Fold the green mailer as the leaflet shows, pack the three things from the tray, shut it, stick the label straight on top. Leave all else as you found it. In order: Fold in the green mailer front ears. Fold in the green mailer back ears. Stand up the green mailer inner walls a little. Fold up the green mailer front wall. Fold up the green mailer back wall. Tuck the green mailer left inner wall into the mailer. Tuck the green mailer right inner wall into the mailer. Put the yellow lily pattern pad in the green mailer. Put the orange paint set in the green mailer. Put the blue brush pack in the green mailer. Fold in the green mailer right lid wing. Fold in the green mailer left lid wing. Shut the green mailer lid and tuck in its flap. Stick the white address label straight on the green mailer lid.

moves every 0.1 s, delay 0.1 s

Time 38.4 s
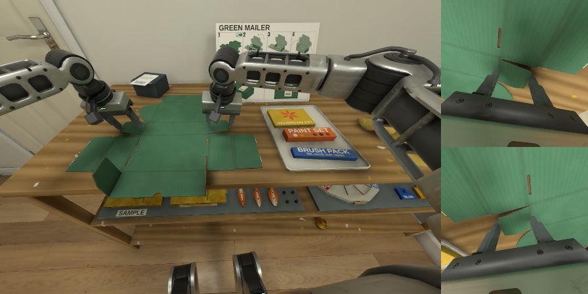C545 R498579356492596527400492499063e569526316 L420579354506596527400507498063e387529274 E492546

R490486499500500510500 L511487501501501490500
R490491499500499508500 L510492500500501492500
R494498499 L506499500
R504504499500499500500 L497505500500501501500
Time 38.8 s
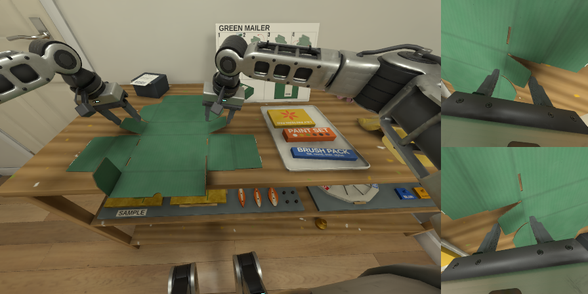C545 R497574356484595528401484498062e573525315 L422574354515595528401516497063e386529273 E492546

R513509500500500497490 L488510500500501503490
R517518500500500501484 L483517500500500499484
R514523500499500507500 L486523500500499493500
R505517501499500506500 L495517500500499494500
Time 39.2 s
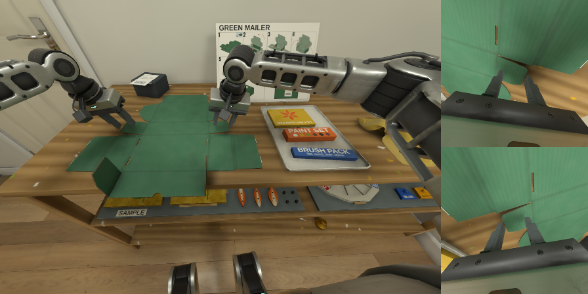C545 R502580356483595527401483498044e577528314 L417580354516595528401517498045e385530271 E492546

R496506500e501500500 L504506500500500497500
R492500499 L508500500e501496502
R492498500500500501500 L508498500500500499500e501494502
R492489501500500506500 L509489500500500494500e500496501
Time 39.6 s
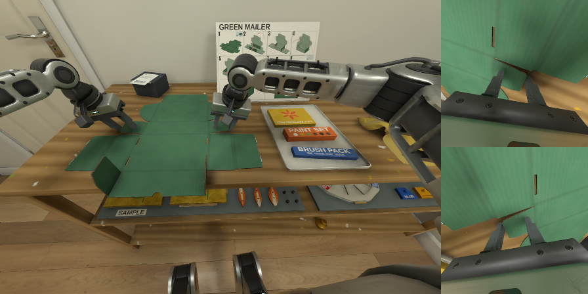C545 R501582356479594527402479498044e579529313 L418582354520594528402521498046e385532270 E492546

R490478499500500512500 L511478500500501489500e499500498
R484475498500500515500 L517475501500501486500e500500500
R478478499500500515500 L522479501500500485500
R473484499499500514500 L527484501500500486500
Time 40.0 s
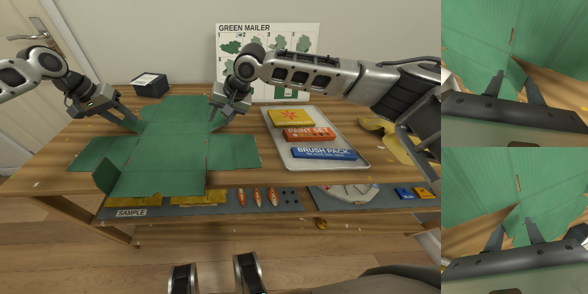C545 R496573356465590527407464498044e582529312 L423573354534590528407536498045e384531270 E492546

R469487499500500511493 L531488500500500489493
R468495500500500506500 L532495500500500493500
R469503500500500502492 L530503501501500498492
R474513499500500494500 L526512501500500507500
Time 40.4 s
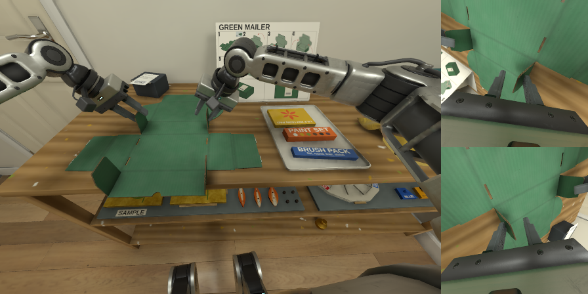C545 R483569356454585527412452499029e577530314 L436569355546584528412548498031e385532272 E492546

R479519499501500487500 L522519501500500514500
R483524500501500484500 L517524500500500515500e513494515
R487525500500500485500 L512525500500500514500
R494516500500500491500 L506517500500500509500
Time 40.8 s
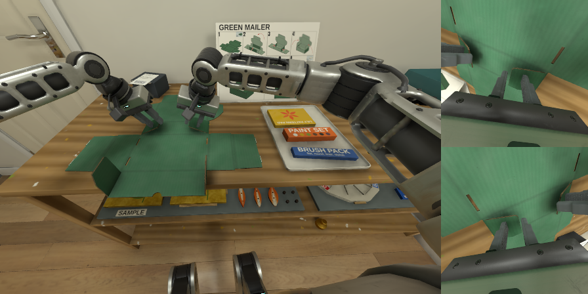C545 R474578355470592527405470498029e561530317 L445578355529591528405531498030e390531277 E492546

R498506500 L502506500500500503497
hold
R502499500500500503507 L499499500499501497508
R511483500499500513500 L490483500499501487500
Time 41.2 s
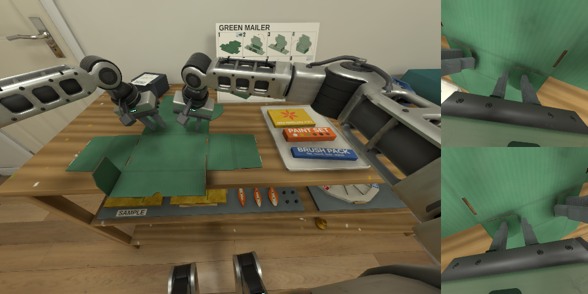C545 R474580355475593527403475498029e555530317 L446580355523593529403525498028e392531279 E492546

R524466501499500520510e556500493 L476466500500500479508
R534458501500500516500e554493491 L466458499501500484500
R539461499500500505506e541487489 L461462497500500495507e491495490
R542473491497499495500e529484490 L458473490497500505500e491487489
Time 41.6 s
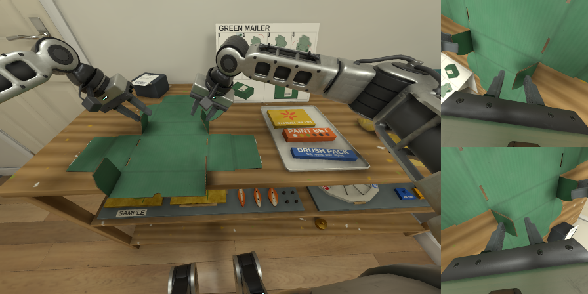C545 R485567355456586527411455499048e573529315 L435567354543586529411545499048e386531273 E492546

R544484481495498488513 L457485479495501511512e490483486
R545496471493498485500 L456496469493502515500e488487482
R545508464491497484511 L456508463491503516511e487495479
R544516463490497483500 L458516463490503516500e488496479
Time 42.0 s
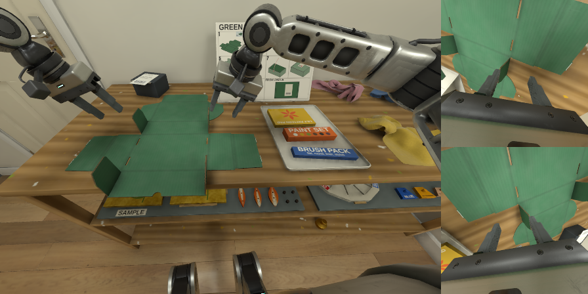C545 R504561346471594519404471499071e585523310 L416561344528594520404529497070e382525266 E492546

R541523465490497483505 L462523464489502515505e490502482
R532535472490498486500 L470535471489502513500e494506489
R522543479490499488500 L479543480489501511500
R512530489493500493500 L490530490493500507500
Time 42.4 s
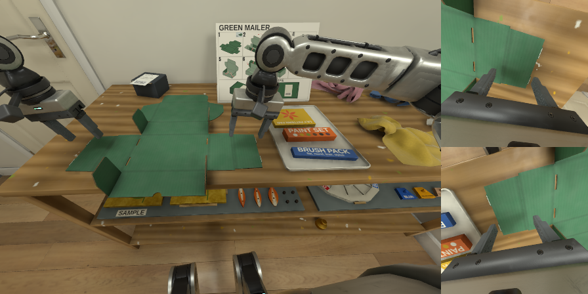C545 R519574332492600504400492498077e592523307 L401574330508600504400508498076e377526259 E492546

R504510497 L497510497
hold
R500500500
R499501500 L500501500
R499507500 L501507500
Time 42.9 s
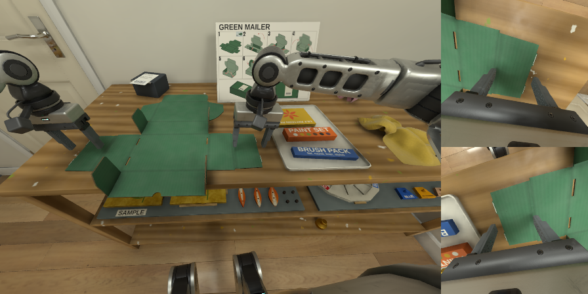C545 R521579331496600500400496498077e592526307 L399579328504600500400504498076e377527259 E492546

R499513500 L501513500
R500514500 L501514500
R499510500 L501510500
R497505500 L503505500
